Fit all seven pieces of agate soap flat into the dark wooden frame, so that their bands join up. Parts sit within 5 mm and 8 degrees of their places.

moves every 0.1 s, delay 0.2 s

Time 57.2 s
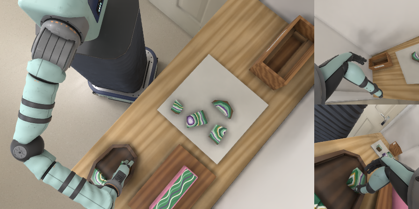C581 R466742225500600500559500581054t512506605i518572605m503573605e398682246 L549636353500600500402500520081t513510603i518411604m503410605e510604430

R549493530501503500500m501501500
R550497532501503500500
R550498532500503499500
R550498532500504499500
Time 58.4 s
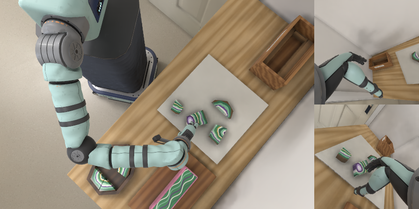C581 R529738263499600500570500571059t512503605i518575605m504575605e444694247 L549636353500600500402500520081t513510603i518411604m503410605e510604430

R550498532499503499500
R550499533499503499500
R545502530499503499500
R538506525
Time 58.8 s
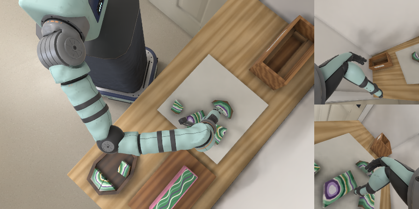C581 R551739277499600501574500567059t512503605i518575605m504575605e466696257 L549636353500600500402500520081t513510603i518411604m503410605e510604430

R525509517500501499500
R513511510500501499500
R504507505
R500501502
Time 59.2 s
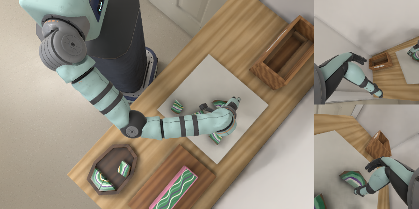C581 R565742286499600501576500566059t512503605i518575605m504575605e477696267 L550636353499600500402499520081t513510603i518411604m503410605e510604430

hold
hold
hold
R499504502
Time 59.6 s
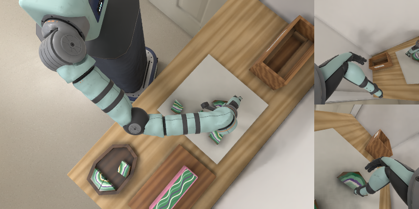C581 R566744286500600500576500565059t512503605i518575605m504575605e477697267 L549636353500600500402500520081t513510603i518411604m503410605e510604430

R499509502
R499511501
R499512501
R499511501
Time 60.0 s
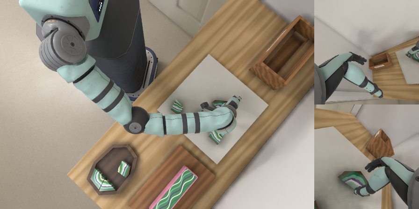C581 R566748287500600501576500565059t512503605i518575605m504575605e478698268 L549636353500600500402499520081t513510603i518411604m503410605e510604430

R499508501
R499504501
R499500501
hold
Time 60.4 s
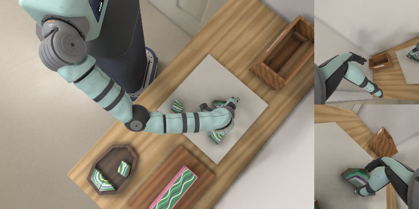C581 R566752287500600501576500565059t512503605i518575605m504575605e478700270 L549636353500600500402499520081t513510603i518411604m503410605e510604430

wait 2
Rt501503500i500498500m500497500
Rt501508500i500492500m500492500
Rt500512500i500488500m500488500
Rt500502500i500499500m500499500
Rt500507500i500497500m500498500
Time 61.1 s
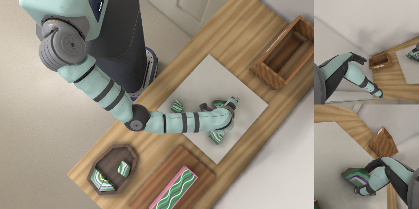C581 R566752287500600500576500565045t513510605i518568605m504568605e478700270 L549636353500600500402499520081t513510603i518411604m503410605e510604430

Rt501511498i500494499m500498499
Rt501514498i500490499m500494499
Rt501513498i500490499m500494499
R499497501i500489498
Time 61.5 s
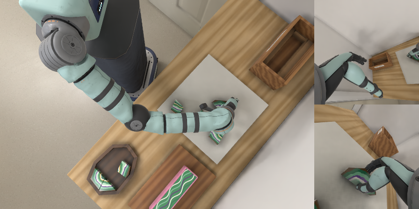C581 R566752287500600500576500565038t513515604i518566605m504566605e478700270 L549636353500600500402499520081t513510603i518411604m503410605e510604430

R499493501t501513498
R499487501
R499481501
R499476501
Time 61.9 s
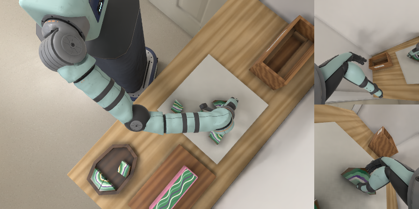C581 R566750287500600500576500565037t513515604i518565605m504564605e478699269 L549636353499600500402499520081t513510603i518411604m503410605e510604430

R499478501
R499484501
R499491501
hold
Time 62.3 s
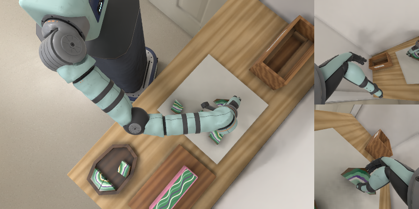C581 R566742287500600500576500565037t513515604i518565605m504564605e477696267 L549636353500600500402499520081t513510603i518411604m503410605e510604430

hold
R496490500
R490482497
R477482491
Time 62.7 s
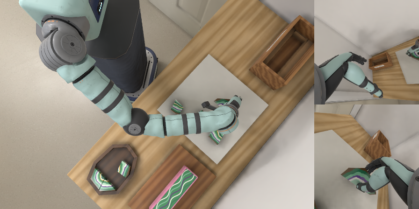C581 R566741287500600500576500565037t513515604i518565605m504564605e477695266 L549636353499600500402499520081t513510603i518411604m503410605e510604430

R463485484500499500500
R453491479
R447497476500498500500
R445499476
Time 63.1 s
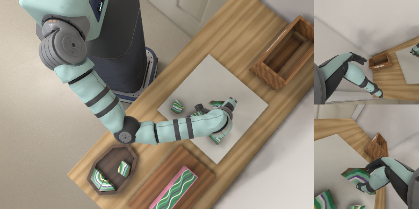C581 R554734281500600500575500566037t513515604i518565605m504564605e463695255 L549636353499600500402499520081t513510603i518411604m503410605e510604430

R445500476500498501500
R446501476
R446501476501498501500
R445500476e450488492
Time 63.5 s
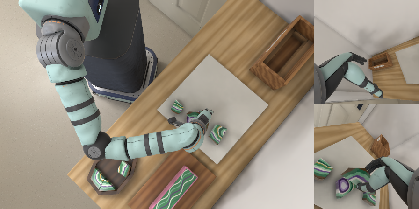C581 R531734269501600500574500567037t513515604i518565605m504564605e440691245 L549636353499600500402499520081t513510603i518411604m503410605e510604430

R445500476500498501500
R445501476
R445501476500498501500
R446500475
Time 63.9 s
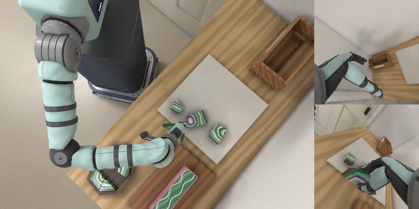C581 R507735258501600500572499569037t513515604i518565605m504564605e417685242 L549636353499600500402499520081t513510603i518411604m503410605e510604430

R446501475500498500500
R445501476e458495513
R446502476500499501500
R451505478500499501500
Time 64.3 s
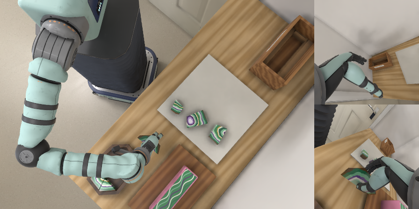C581 R481736246501600501570499571037t513515604i518565605m504564605e397680246 L549636353499600500402499520081t513510603i518411604m503410605e510604430

R458508481499499501500
R471510487499499501500t502514498i499490499
R484511494
R493507498
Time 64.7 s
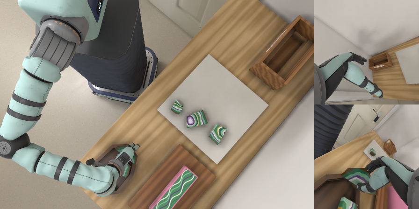C581 R464740237501600500569499573037t513515605i518565605m504564605e387680251 L549636353500600500402500520081t513510603i518411604m503410605e510604430

hold
hold
hold
hold
